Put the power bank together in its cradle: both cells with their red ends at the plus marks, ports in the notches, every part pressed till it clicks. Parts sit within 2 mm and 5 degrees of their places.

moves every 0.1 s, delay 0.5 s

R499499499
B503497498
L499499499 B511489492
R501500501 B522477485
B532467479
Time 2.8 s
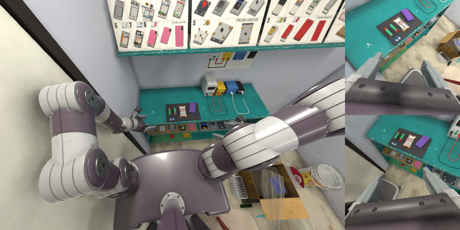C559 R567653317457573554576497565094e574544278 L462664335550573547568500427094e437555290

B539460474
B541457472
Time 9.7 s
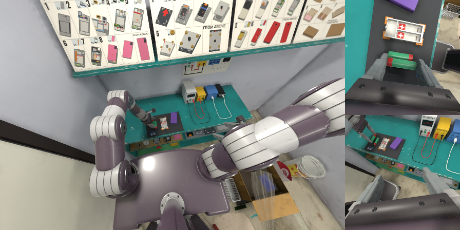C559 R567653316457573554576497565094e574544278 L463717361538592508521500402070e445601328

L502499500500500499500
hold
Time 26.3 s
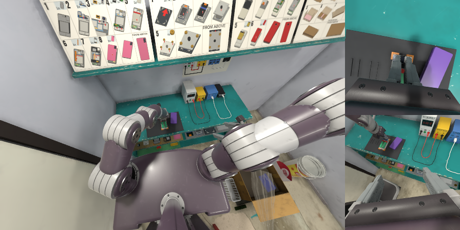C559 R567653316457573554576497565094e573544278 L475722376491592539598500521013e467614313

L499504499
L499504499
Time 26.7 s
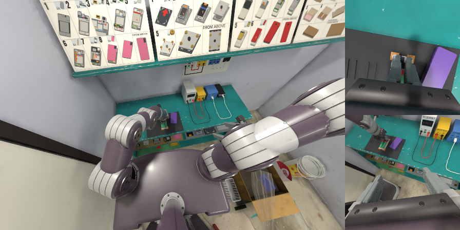C559 R567653316457573554576497565094e573544278 L475726376491592539598500521013e467618314

hold
L499501499
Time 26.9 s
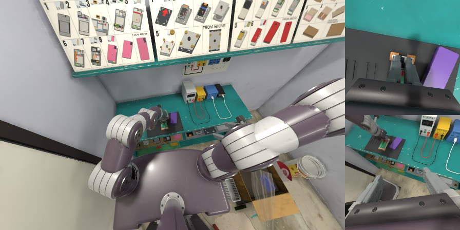C559 R567653317457573554576497565094e573544278 L475726377491592539598500521013e467619314

L499499499500500500514
L499499499500500500506
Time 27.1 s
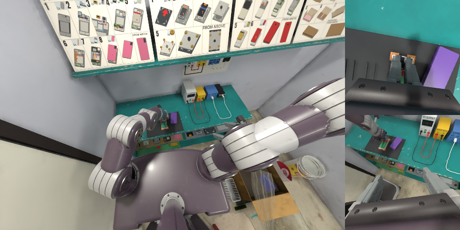C559 R567652317457573554576497565094e573544279 L475726377491591540598500521013e467619314

hold
hold
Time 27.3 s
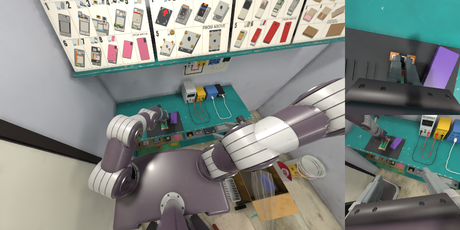C559 R567653317457573554576497565094e573544278 L476726377491591540598500521013e467619314

hold
L499496499
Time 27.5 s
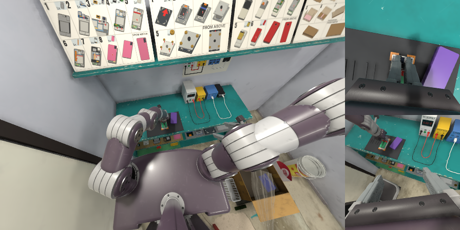C559 R567653317457573554576497565094e573544278 L475726376491591539598500521025e467619313

L500492499
L501487499
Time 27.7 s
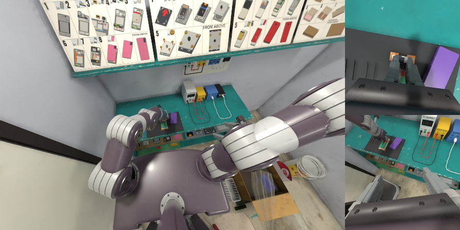C559 R567652316457573554576497565094e573544278 L475726376491591539598500521019e467619313

L503484499500501500540
L510484499500503500540
L519486499500505500540
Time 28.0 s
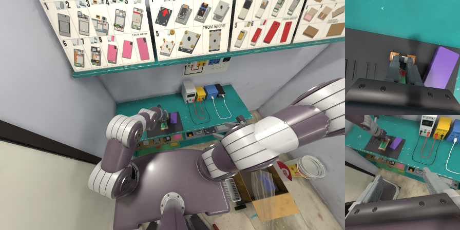C559 R567652316457573554576497565094e573544278 L475726376491591539598500521019e467618313

L530491500501508500523e513496497
L537496500501510500500e516501497
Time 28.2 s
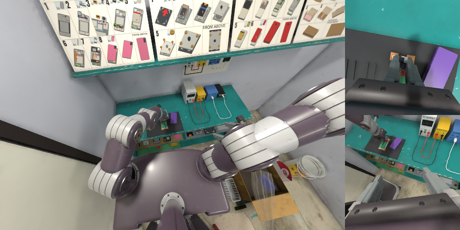C559 R567653316457573554576497565094e573544278 L476724376491591539598500521019e468616313

Re499501499 L537500499501511500500e517506497
L534501499501510499500
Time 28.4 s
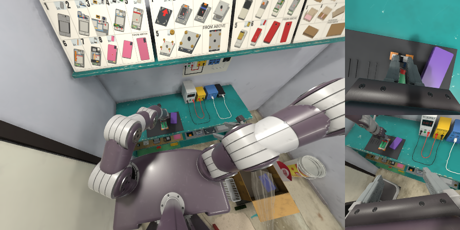C559 R567653316457573554576497565094e573544278 L477721376492591540598500520040e468613313

L526502499501507499500
L516503498501504499500
